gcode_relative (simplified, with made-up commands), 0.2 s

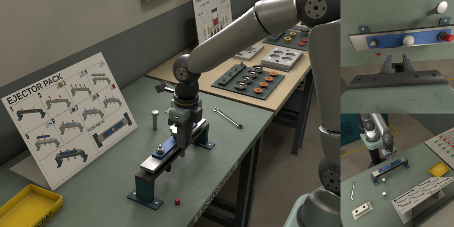R 469 -13 143, 0 0 -100, 0 -100 0, 30. Camera 11 841 795, 44 -74 -50, -86 -52 1

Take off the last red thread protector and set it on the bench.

G91 G1 X13.8 Y-34.6 Z21.5
